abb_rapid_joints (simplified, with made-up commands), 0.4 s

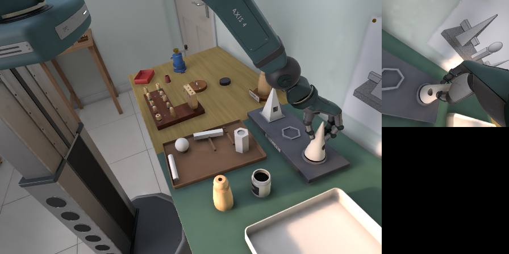R joints 10 89 59 -5 -11, 728 -108 109, 0 -12 -99, 100 -2 0, 18, tips 16 31 124, 21 64 125, 4 63 126. Torso joints 941. Camera 434 -569 602, -8 76 -65, 98 -4 -17
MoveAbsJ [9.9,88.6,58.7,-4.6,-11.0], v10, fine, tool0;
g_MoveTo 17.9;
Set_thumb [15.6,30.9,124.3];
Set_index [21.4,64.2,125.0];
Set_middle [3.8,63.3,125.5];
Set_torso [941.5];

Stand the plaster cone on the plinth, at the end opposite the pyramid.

MoveAbsJ [9.8,90.2,56.8,-4.5,-11.0], v30, fine, tool0;
g_MoveTo 3.0;
Set_thumb [16.7,46.0,119.7];
Set_index [20.6,55.4,122.5];
Set_middle [4.8,56.7,123.1];
